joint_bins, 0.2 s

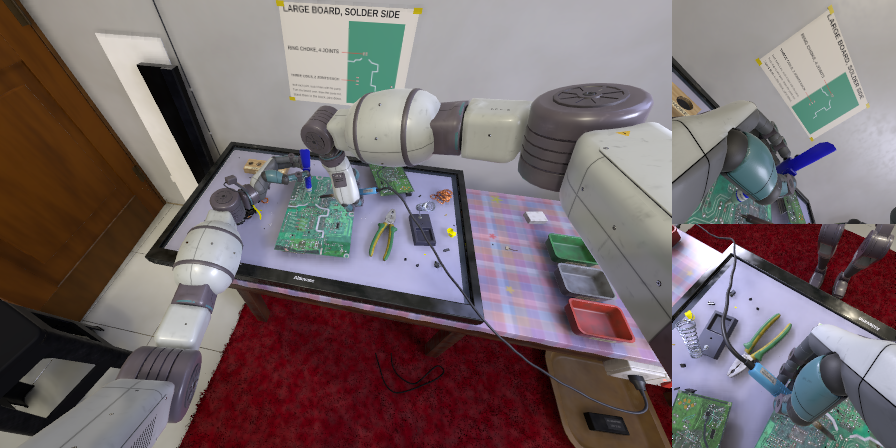R joints 114 18 -104 77 80 -87 -109, 811 -65 738, 58 -31 -75, -80 -4 -60, 12, tips 21 42 153, 30 75 154, 7 75 155. L joints 55 13 -7 70 104 -46 3, 882 100 767, 9 -100 1, -100 -9 0, 23, tips 21 -37 153, 30 -83 154, 6 -78 155. Torso joints 372. Base. Head 0 52. Camera 231 0 1315, 62 0 -78, 0 -100 0

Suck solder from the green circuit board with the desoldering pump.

126 125 128 123 127 129 127 0 128 128 128 128 128 128 128 128 128 128 128 128 128 128 128 128 17 128 128 128 128 128 128 128 128 128 128 128 128 128 128 128
